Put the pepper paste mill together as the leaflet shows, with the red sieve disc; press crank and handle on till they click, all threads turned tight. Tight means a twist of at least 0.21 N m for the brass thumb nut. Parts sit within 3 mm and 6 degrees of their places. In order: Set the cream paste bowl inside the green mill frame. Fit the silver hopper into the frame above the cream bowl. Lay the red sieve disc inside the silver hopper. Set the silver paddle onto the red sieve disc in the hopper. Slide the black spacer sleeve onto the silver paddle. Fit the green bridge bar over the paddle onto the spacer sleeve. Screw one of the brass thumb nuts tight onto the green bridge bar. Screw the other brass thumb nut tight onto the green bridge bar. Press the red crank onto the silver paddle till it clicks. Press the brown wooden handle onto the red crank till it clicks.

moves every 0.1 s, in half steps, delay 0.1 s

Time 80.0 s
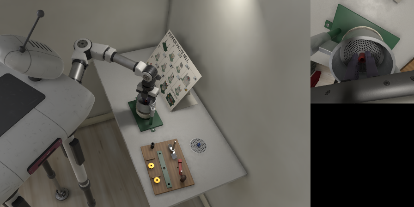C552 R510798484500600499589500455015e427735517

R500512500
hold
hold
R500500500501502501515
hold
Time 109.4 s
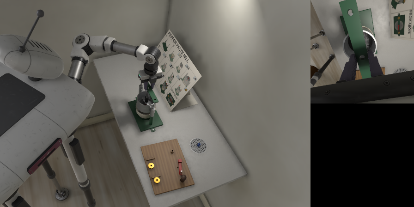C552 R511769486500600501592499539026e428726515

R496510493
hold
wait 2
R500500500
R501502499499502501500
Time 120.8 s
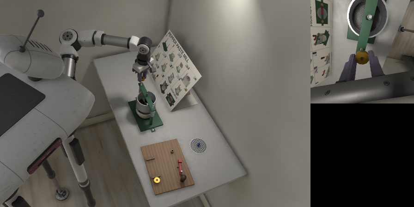C552 R502770503500600499433499426027e414719513

R499504501
R500502500
hold
hold
hold
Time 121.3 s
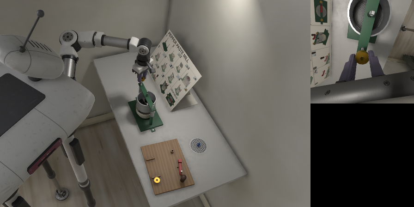C552 R502772504500600500433500426027e414721514

R500500500503500500500
R497502500
R497506500
R500510500
R501512501
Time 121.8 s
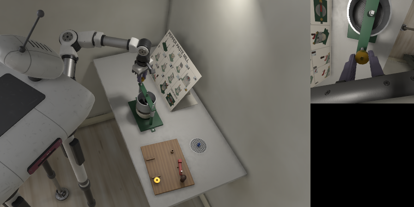C552 R502772504500600501433501426027e413721514

R500512500
R500510500
R500510500
R500510500
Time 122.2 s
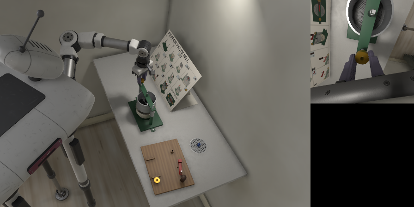C552 R502775504500600501433501426027e413722514

R500512500
R500512500
R500512500
R500510500
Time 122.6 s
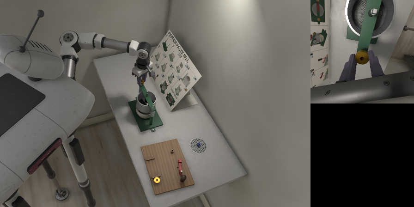C552 R502777504500600501433501426027e413723514

R500510500
R500510500
R500512500
R500512500
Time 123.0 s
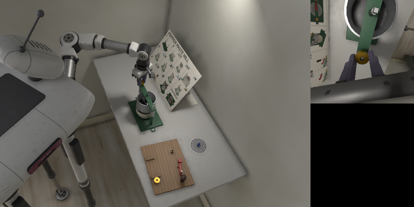C552 R502780504500600501433500426027e413724515

R500500500
hold
hold
hold
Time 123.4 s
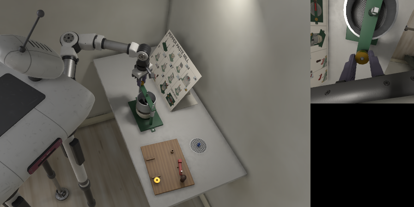C552 R502780504500600501433501426027e413724515

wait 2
R500500500500532500500
R500500500500566500500
R500500500500592500500
R500500500500610503500
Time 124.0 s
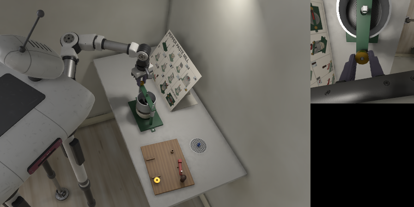C552 R502780504500600501417501444027e413726515

R500500500500616503500
R500500500499618501500e504538510
R500500500499618501500
R500500500499612501500
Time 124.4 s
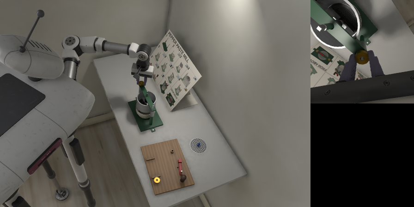C552 R502780504500600501403500525027e414733517

R500500500500584500500
R500500500500556500500
R500500500500542500500e496480496
R500500500500540500500
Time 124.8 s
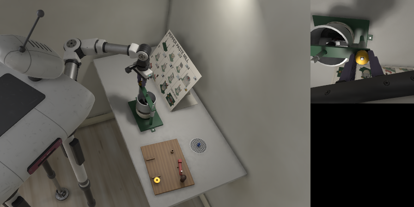C552 R502780504500600501438499579027e415737518

R499500501500538500500
R499500501500544500500
R499500501500572503500
R500500500500602503500e500496500
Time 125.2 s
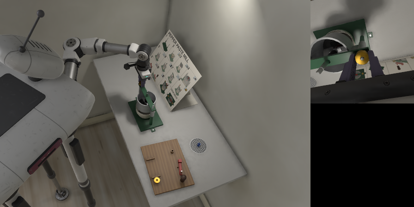C552 R502780504500600501466499594027e415735518

R500500500500614500500e497486497
R499500501499616501500
R499500501499618501500
R499500501499618501500e496492499
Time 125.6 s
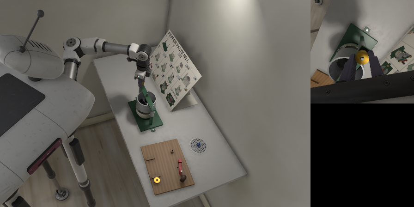C552 R502780504500600501545499589027e415735518

R499500501499618501500
R499500501499618501500
R499500501499618501500e501494499
R499500501500618503500e500484497
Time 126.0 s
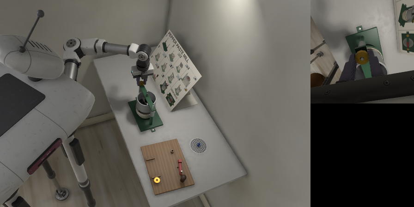C552 R502780504500600501598500521027e415736518

R500500503501618501500
R500500503501618501500e504508501
R500500503501618501500e500486497
R500500503501616501500
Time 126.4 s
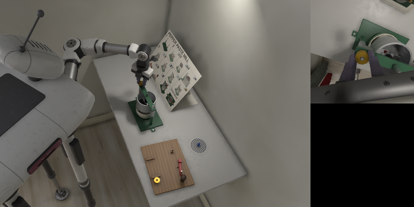C552 R502780504500600501578500438027e415736518

R501500501501600501500
R501500501501580501500
R501500501500546500500
R501500501500516500500
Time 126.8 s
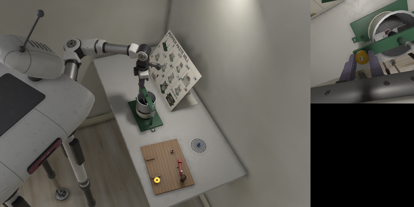C552 R502780504500600501515501401027e415737518

hold
hold
R501502501500500500510
hold
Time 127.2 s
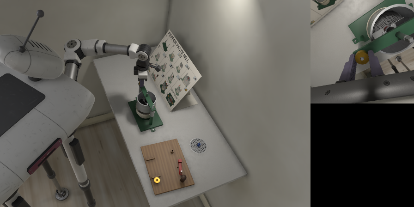C552 R502780504500600501507501400027e415738518

hold
R500500500
R499498499500494500500
R500500500500468500500
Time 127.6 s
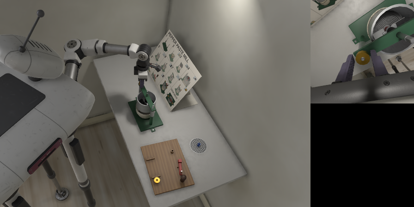C552 R502780504500600501508501400037e415738518

R500500500500440500500
R500500500501416499500
R500500500501400499500
R500500500500392500500
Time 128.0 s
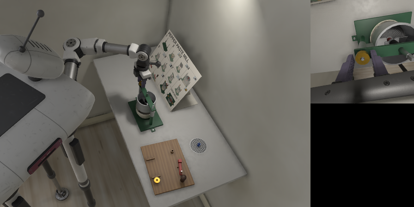C552 R502780504500600501555501416037e415735518

R500500500500390500500
R501500499500390500500
R500500500500390500500
R500498500501390499500
